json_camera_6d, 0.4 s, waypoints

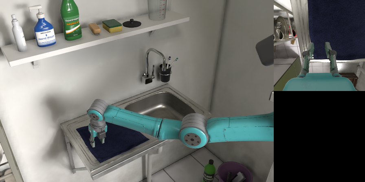R -187 242 1290, -12 69 71, 85 -31 44, 36. Camera 1790, -2 -84 -54
{"arm": {"position": [-0.187, 0.242, 1.290], "rotation": [-0.521, -0.651, 0.552, 0.846, -0.305, 0.438], "gripper": 0.036}}

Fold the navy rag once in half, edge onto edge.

{"arm": {"position": [-0.195, 0.260, 1.271], "rotation": [-0.530, -0.635, 0.562, 0.841, -0.311, 0.442], "gripper": 0.036}}
